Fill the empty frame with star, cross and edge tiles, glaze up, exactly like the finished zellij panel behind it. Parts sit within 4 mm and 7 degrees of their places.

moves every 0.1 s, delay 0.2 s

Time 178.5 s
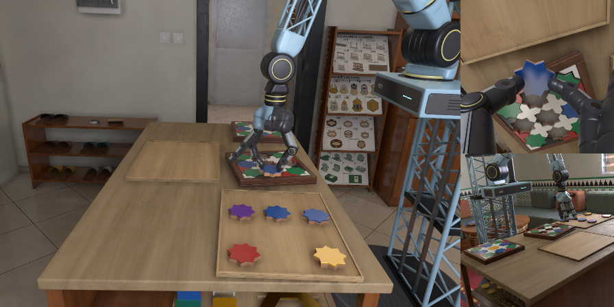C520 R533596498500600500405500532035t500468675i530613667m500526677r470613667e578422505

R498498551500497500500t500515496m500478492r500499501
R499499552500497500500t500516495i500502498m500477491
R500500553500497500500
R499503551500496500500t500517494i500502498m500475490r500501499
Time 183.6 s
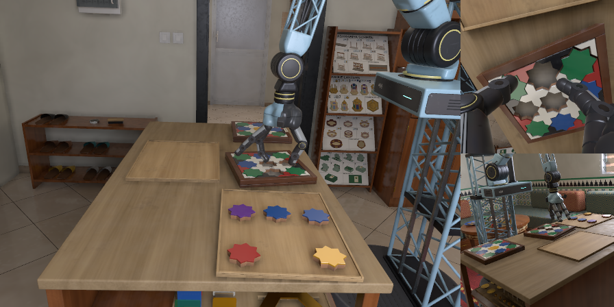C520 R542596504500600500403500525058t500458676i530625657m500540678r470622659e579419510

R513502446499502500500
R513502446500502500500
R514503446
R514504447500502500500
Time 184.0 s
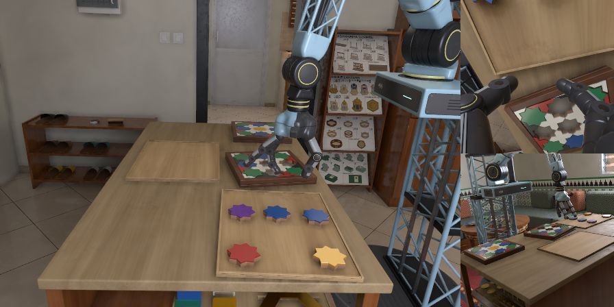C520 R547597481500600500404500528058t500458676i530625657m500540678r470622659e585421494

R513505449
R512509452499502500500
R511512458
R507514471
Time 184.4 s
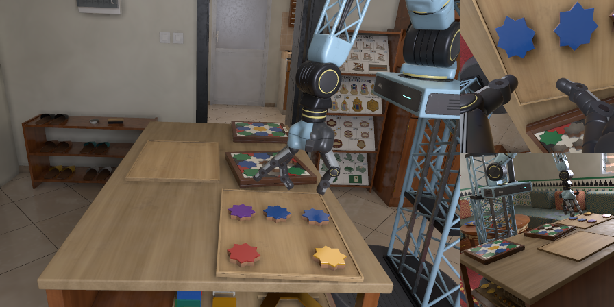C520 R553598459500600501405500531058t500458676i530625657m500540678r470622659e594424478

R504514483
R502510493499501500500
hold
hold
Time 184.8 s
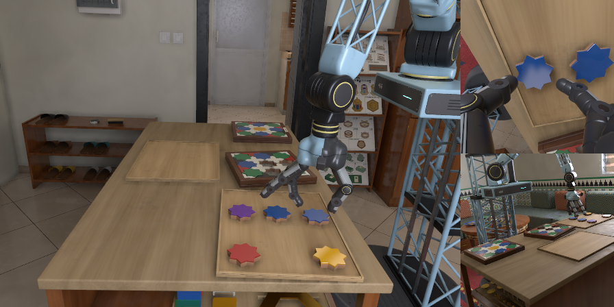C520 R557603446500600500405500532058t500458676i530625657m500540678r470622659e596429469

hold
R500506500t500502500m500498500r500502498
R500510501t500505500m500495500
R500509501t500509500m500492500
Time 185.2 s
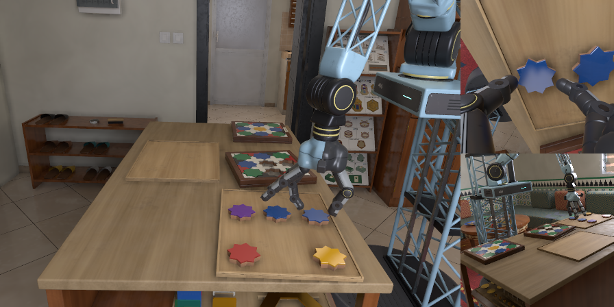C520 R557604445500600500405501532058t500458676i530625657m500540678r470622659e595430468

Rt500511500m500490500r500503497
R500502500t500507500m500493500
Rt500503499i500498502m500494498r500502498
Ri500496504r500501499
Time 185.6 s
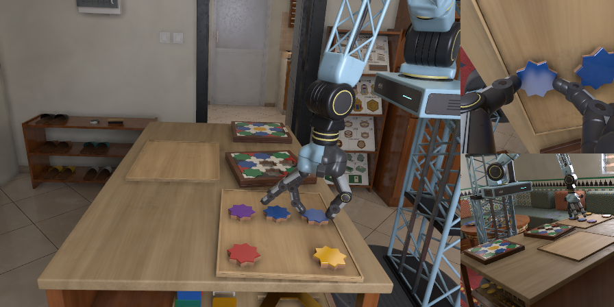C520 R557607445501600500405501532045t500465676i530625657m500533678r470621660e594432468

Rt500506499i500495505m500491498r500501499
Ri500495504r500501499
Rt500506499i500499501r500501499
R500502501
